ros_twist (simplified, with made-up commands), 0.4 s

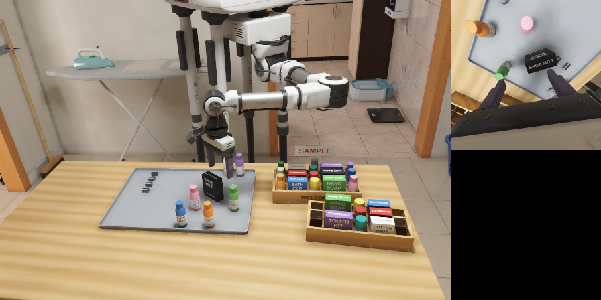R 467 -381 127, 1 0 -100, -99 -11 -1, 86. Base. Camera 1364 -864 759, -76 43 -49, 53 85 -7

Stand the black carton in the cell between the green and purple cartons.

twist: {linear: {x: -0.073, y: -0.033, z: -0.021}, angular: {x: 0.00, y: -0.01, z: 0.19}}
gripper: {position: 0.086}
cmd_vel: {linear: {x: 0.000, y: 0.000}, angular: {z: 0.000}}
